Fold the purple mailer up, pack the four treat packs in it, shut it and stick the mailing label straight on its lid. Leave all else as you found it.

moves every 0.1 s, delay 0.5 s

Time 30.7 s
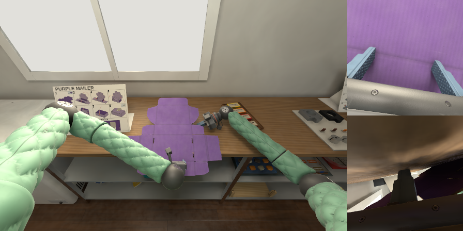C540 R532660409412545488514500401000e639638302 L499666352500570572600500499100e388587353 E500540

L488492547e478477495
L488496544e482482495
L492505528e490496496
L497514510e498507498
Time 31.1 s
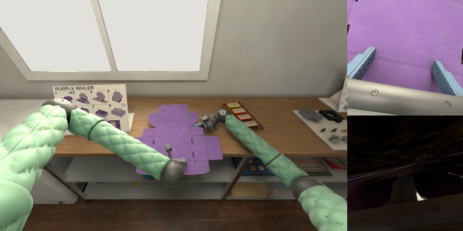C540 R528660407408536485516500401000e634643301 L499659353500570572600501499100e387584354 E500540

L499518501e502511499
L499520500e503513499
L499518500e504511500
Le503508500
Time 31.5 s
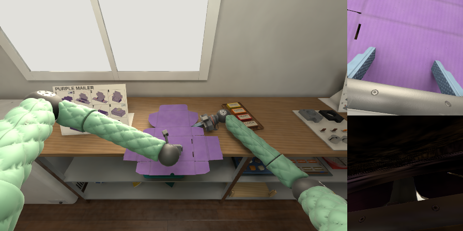C540 R528660407408536485516500401000e634644301 L495658372500570572600501500100e380575352 E500540

hold
hold
hold
hold
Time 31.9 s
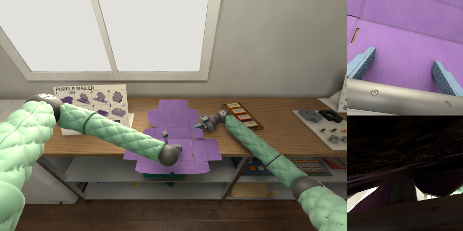C540 R528660407408536485516501401000e634644302 L495662374501568573600500499100e379578352 E500540

hold
hold
R494491491499503504500
R489485482498504507500
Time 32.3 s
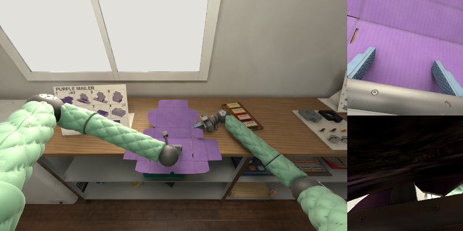C540 R528660407408536485516500401000e634644302 L495662375501567574600500499100e379578353 E500540

R489482478498499509500
R490484478499492509500
R492486479499487505500
R495487479499484502500
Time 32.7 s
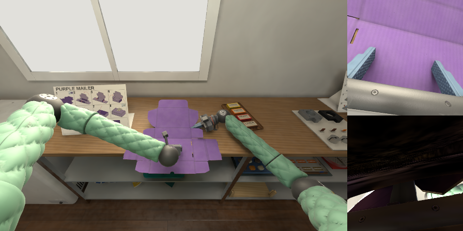C540 R527659406407534487514500401000e634645300 L495661375501567574600500499100e380578352 E500540

R497489476500486501500e499494511
R498491474501490499500
R500494472503496493500
R500497474504501489500
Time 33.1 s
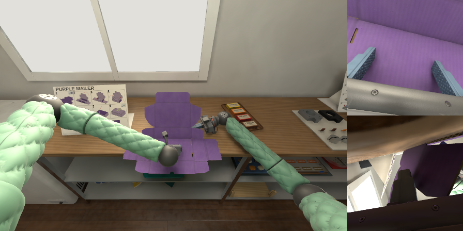C540 R525652399405523478523500403000e633647298 L495661375501567574600500499100e379578353 E500540

R500499483503502492500
hold
R498499502499500501500 L499499501500500500500
L499499500
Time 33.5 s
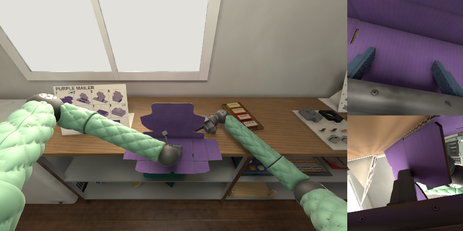C540 R524649390410525465536500407000e635645299 L495661375501567574600500499100e380578352 E500540

hold
hold
hold
hold
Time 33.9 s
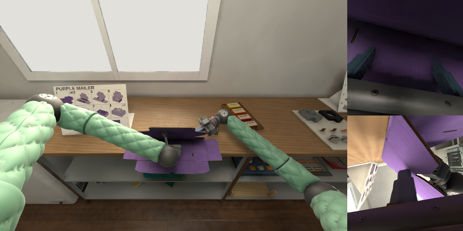C540 R524649385412534468534501406000e641641297 L495661375501567574600500499100e379578352 E500540

hold
R499500499
hold
hold
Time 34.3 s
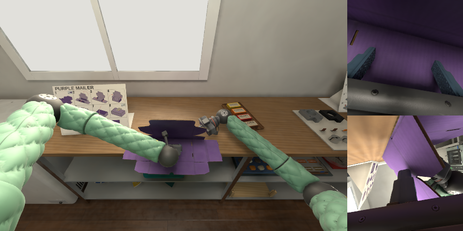C540 R524648384411533468534500406000e641642296 L495661374501567574600500499100e379578351 E500540

hold
hold
hold
hold
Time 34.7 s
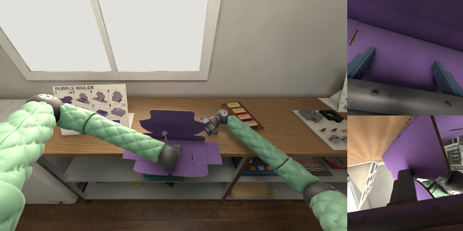C540 R524648384411533468534500406000e641642296 L495661374501567574600500499100e379578351 E500540

hold
hold
hold
R521500508502505495500
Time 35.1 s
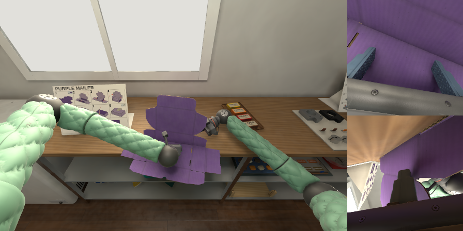C540 R524649384411533468534500406000e641642296 L495661374501567574600500499100e379578351 E500540

R542502516503511490500
R552503512503513488500
R552503502503513487500
R548502490502513487500
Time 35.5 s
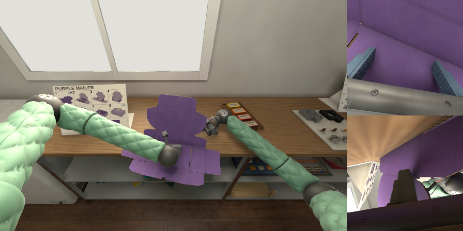C540 R524649384411533468534500406000e641642296 L495661374501567574600499499100e379578351 E500540

R540502479502512488500 L496498500
R523503464501510489500 L484491501499500499500e483491493
R504502454500508492500 L471485502499500497500e467484485
R492502450499507493500 L462488503499500496500e459485478
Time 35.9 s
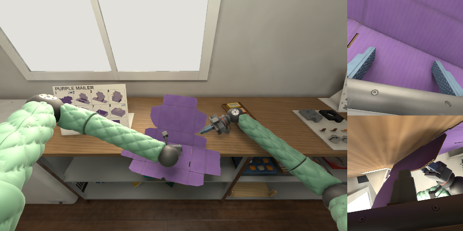C540 R542650389413547483520500402000e651635290 L495661374501567574600500499100e379578351 E500540

R488502447499507493500 L457495505498500496500e455487473
R488502448499506494500 L457497507498500496500e455486471
R489503449499506494500 L461498507498501496500e460490470
R489503448500507494500 L475503504e477497481
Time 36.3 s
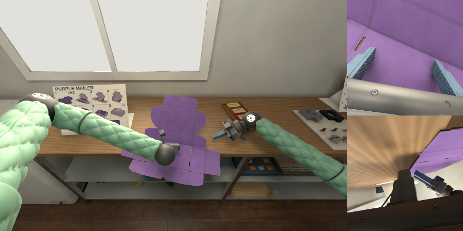C540 R556652378421562498503500400000e668622275 L490659374501568574600499499100e375576350 E500540

R489502449500507494500 L492509501e496504496
R489504449499506494500 L499512500e504508502
R489509453499506495500 L500511499e504508502
R492524467499504497500 L499506498e503506501
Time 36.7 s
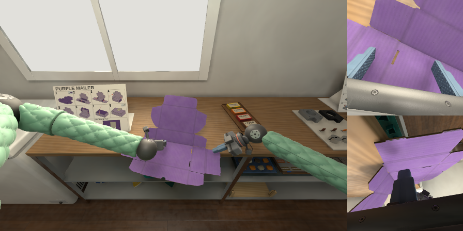C540 R552653356428569505492499400000e678613263 L473656378506569572600492499100e356570339 E500540

R495537482500502498500 Le502503501
R499527498
R501509508
R504499514500498499500 L500504500
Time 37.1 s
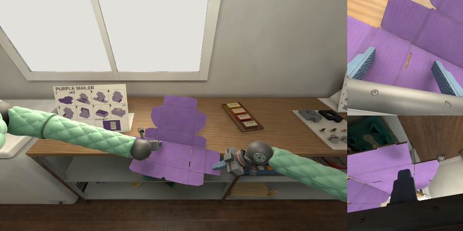C540 R547656332436576513480500402000e684605252 L469660379507569572600492499100e350570334 E500540

R506498516500496500500
R508498518500494500500
R508498519500494500500
R507499518500494500500
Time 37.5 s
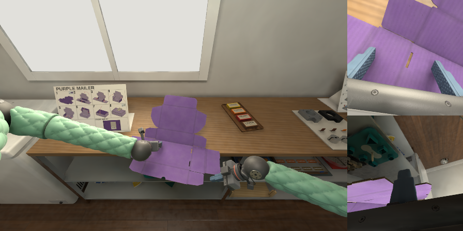C540 R546667329437577514478500402000e683609250 L469660379506569572600493499100e351570335 E500540

R507498518500495500500
R506498518500495500500
R505498519500494499500
R505499519500494499500
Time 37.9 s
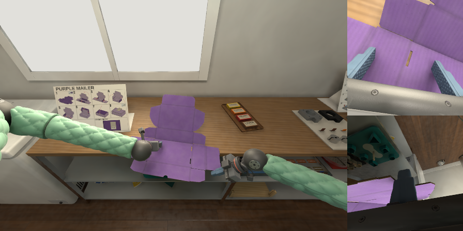C540 R549667337437577509486500401000e682609254 L469660379505569572600494499100e351570335 E500540

R505499517500495500500
R502499510
hold
R499498499
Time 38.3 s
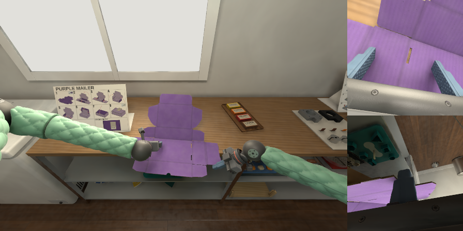C540 R553667345436577503495500400000e680611259 L469660379505569572600494499100e351570335 E500540

hold
R499495499
R500478500
R500461504500499501500
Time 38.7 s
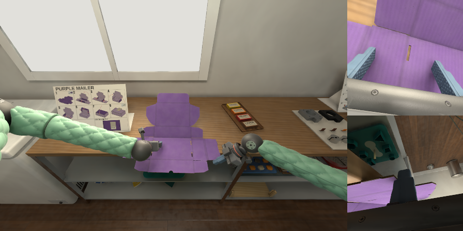C540 R554667350436577500499500400000e678613261 L469660379505569572600494499100e351570335 E500540

R500469523500498505500
R500485542500498509500 L502502498
R501494552500498510500 L511493498499500498500
R501497553500498509500 L523485496499500499500
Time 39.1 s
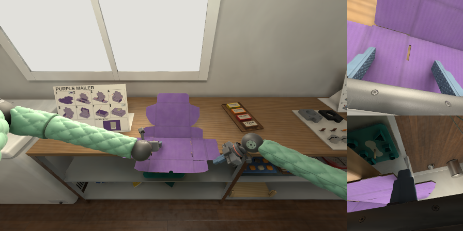C540 R554663350436577500499500400000e679612262 L469660379505569572600494499100e351570335 E500540

R500498552500498509500 L534486493500500501500e531499525
R499499549500497509500 L539495490500501503500e542503530
R496501550500497510500 L542499490500501504500e547508530
R492502551500497511500 L539501491500501504500e546510526
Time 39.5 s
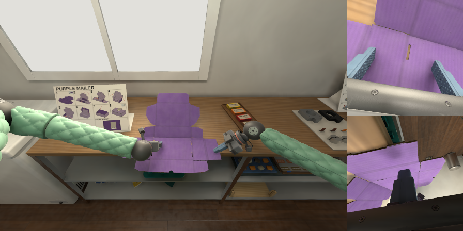C540 R555654366428570498502499400000e675616269 L471660378506569572600493499100e353570336 E500540

R486504547500497512500 L522508495e529509515
R478504541500497512500 L507514499
R463504524499498512500 L499517501
R451503505499499511500 L498516500
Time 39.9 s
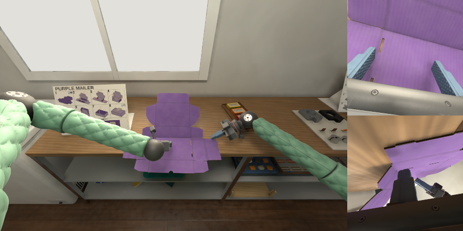C540 R555655389419558494507499400000e662627282 L487657375503570571600497498100e369572347 E500540

R446503494499500509500e468522510 L499515499
R451501492500500507500 L499515500
R466494488499498508500
R484485485498496509500 L498515501497500500500
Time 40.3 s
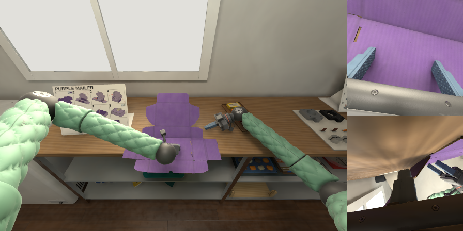C540 R548656405411544490511500401000e650634293 L493661374502570571600499497100e376575350 E500540

R496480482499490507500
R498483479500485504500
R498486477500485501500
R498490474500488499500
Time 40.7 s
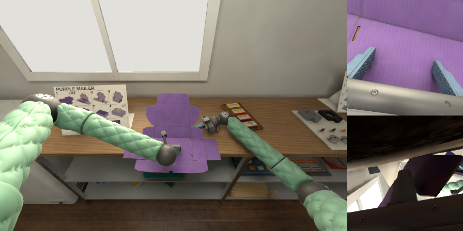C540 R526658404406531488513500401000e637644299 L494662375502568573600500497100e377577352 E500540

R499494472502495493500
R499497473504501489500
R499498482503502491500
R498499492
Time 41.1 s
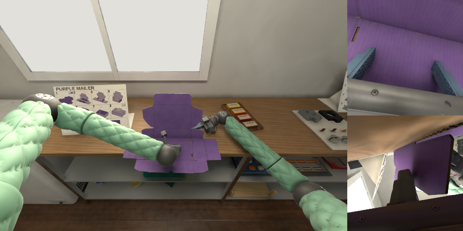C540 R524650394408523470531501405000e634645300 L494661375502568574600500497100e377577352 E500540

hold
R498499499
hold
hold
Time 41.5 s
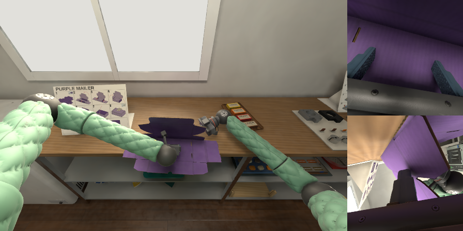C540 R524649385411534468534501406000e640643297 L494661375502568574600500497100e377577352 E500540

L497516499
R499498498500501501500
R500497498499502503500
R501497497498503505500
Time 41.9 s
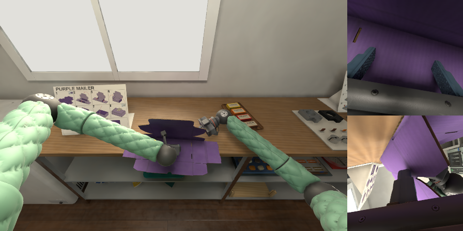C540 R524649384412535468534500406000e641642297 L494661375502568574600500497100e377577352 E500540

R500499493499503501500
R499501489500503496500
R499500492
hold
hold
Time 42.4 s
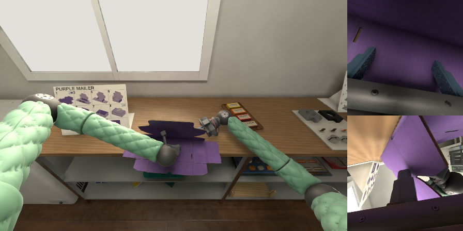C540 R525649384410533470532501405000e642642295 L494661375502568574600500497100e377577352 E500540

hold
hold
R506504512500505499500
R513508524501510498500
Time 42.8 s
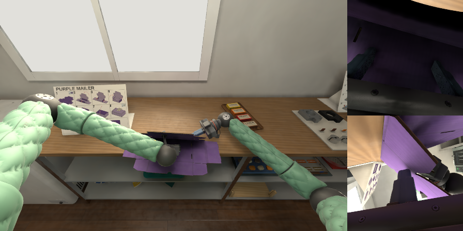C540 R524649382410535473528500404000e644642292 L494661375502568574600500497100e377577352 E500540

R521511522501513497500
R528513514500515495500
R532513508500516495500
R530511505501516495500
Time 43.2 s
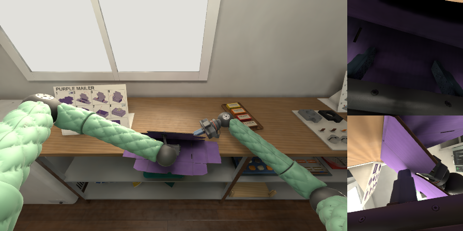C540 R525649382410534474528500404000e644642292 L494661375502568574600500497100e377577352 E500540

R516501491501513497500
R501491477500510499500
R489489471500507499500
R481492473500506500500
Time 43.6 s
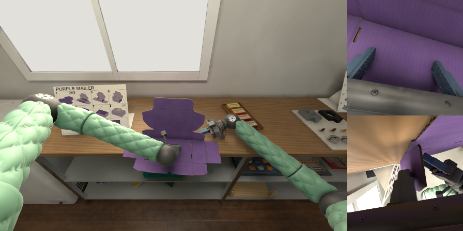C540 R537655391408540496505500400000e651640285 L494661375502568574600500497100e377577352 E500540

R475498478500506500500e503501493
R470503484500507500500
R467505494500507500500
R466506503500507500500
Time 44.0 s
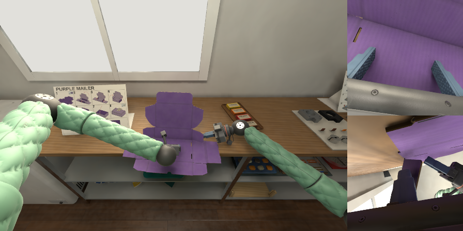C540 R539654384410543511488500401000e659636274 L493661375502568574600500497100e377577352 E500540

R469507514500507500500
R474506520500507500500
R484504514500505500500
R498499502
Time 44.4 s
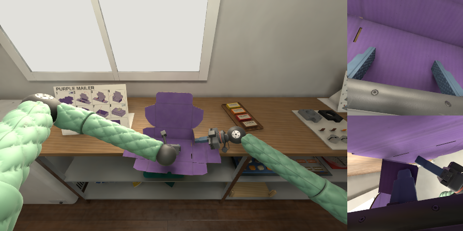C540 R529654377412543519479500402000e660636272 L493661376502568574600500497100e377577352 E500540

R518492492500499500500
R536487486500498500500 L498516499495501500500
R543485483500498500500 L498514500491503500500
R543485481500498500500 L498512500487505501500e493488499
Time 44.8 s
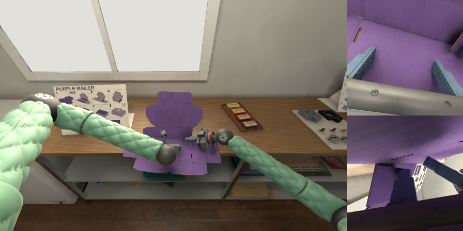C540 R517657384414543528469500405000e651644278 L494661375502568574600500497100e377577352 E500540

R535493470501498502500 L497511501482504501500e495484500
R529501459501499503500 L497510501479502501500e496486500
R526505453501500504500 L497510501479501501500e498487501
R523505453502500505500e524473456 L497510501481501501500
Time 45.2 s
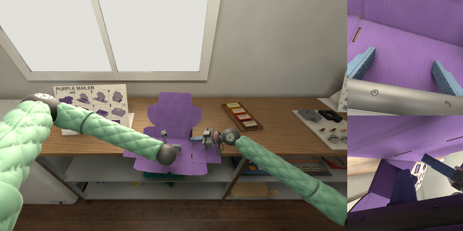C540 R527654380414543527470500405000e657639273 L494661375503569572600500496100e377577352 E500540

R517508458502500506500e516480461 L497510501483501501500
R511511464502500506500 L497510501485501501500
R507514466502500507500 L497511501486501501500
R503517466502501509500e495510462 L497513501486500501500
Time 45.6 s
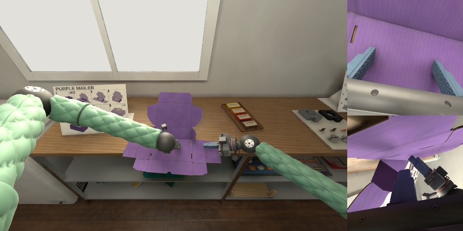C540 R542652365412540526472500404000e671628257 L494662375504585553600500493100e374570352 E500540

R499520466503501510500e489518460 L497515501486500501500
R492524473504501511500 L497516500490500501500
R484526484504502513500
R474522493504502514500 L497515500500500500500
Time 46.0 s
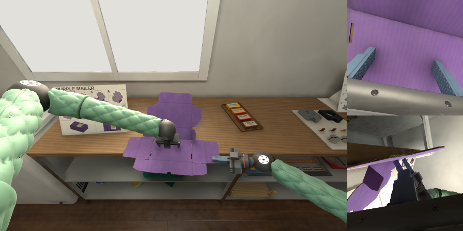C540 R550657347409531527471501404000e678619239 L494662376503595530600500492100e375564353 E500540

R461513500504501512500
R450503505503501509500
R447497507503501507500
R453492505502502505500
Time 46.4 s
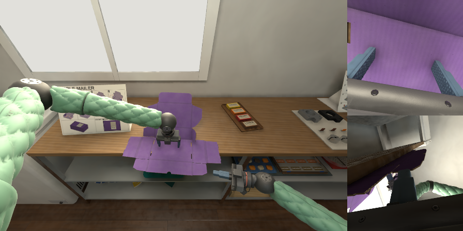C539 R548666335406514530470501405000e673627220 L494663376501599513600500492100e376563354 E500540

R476482499500505500500
R494474496498506496500
R500471498497505492500e544464529
R500471504496503491500e551455550
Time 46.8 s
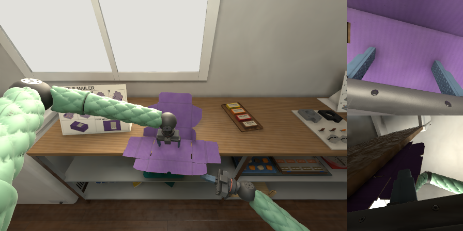C539 R530671336406496533467500405000e652651213 L494663377501599513600500492100e376563354 E500540

R500471510496499491500e545455558
R501474516497495492500e529466553
R501478521499492494500e512482542
R501484523499489496500e501494535
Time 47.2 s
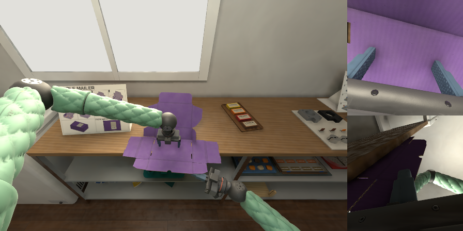C539 R521662337408500540460500408000e654650220 L494663377501599513600500492100e377563354 E500540

R501488524499488494500e500492540
R501492525498488491500e501488545
R501497525498488488500e498489545
R501500522498491489500e496493537 L497515500
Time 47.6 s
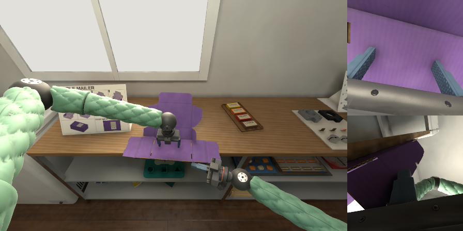C540 R522652343407513535465500406000e668634243 L494663376501599512600500492100e376563354 E500540

R501500513499495494500
hold
hold
hold
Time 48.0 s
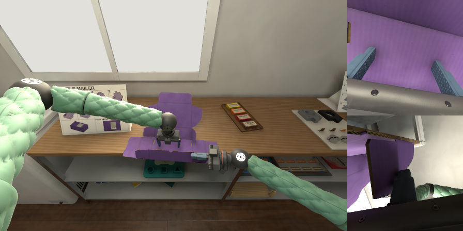C540 R522649352405524519481500402000e669631256 L494663376501599513600500493100e377563354 E500540

hold
R502503487500502497500
R506507475500504495500
R516511473500503494500
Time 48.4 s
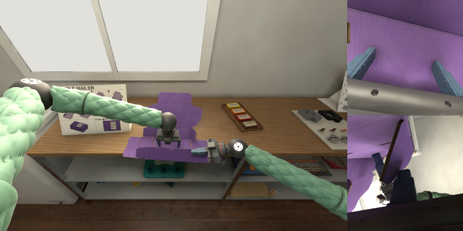C540 R523649356406531511488499401000e668628265 L494663376501599513600500493100e376563354 E500540

R524513480499501495500
R529514484499500495500
R528512488499499495500
R517501504500497497500
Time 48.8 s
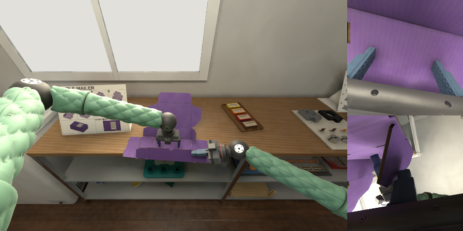C540 R524650352407534513486500401000e670627264 L494663376501599513600500493100e376563353 E500540

R505491522500495498500
R492489530500493499500
R485492529500493500500
R478498524500494500500
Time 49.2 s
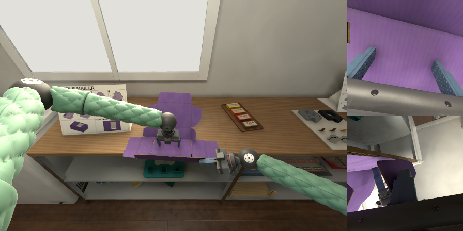C540 R534656344410541515484500401000e678617256 L494663376501599513600500493100e376563354 E500540

R473503519500495500500
R468505510500494500500
R466505501500493500500
R467506490500493500500
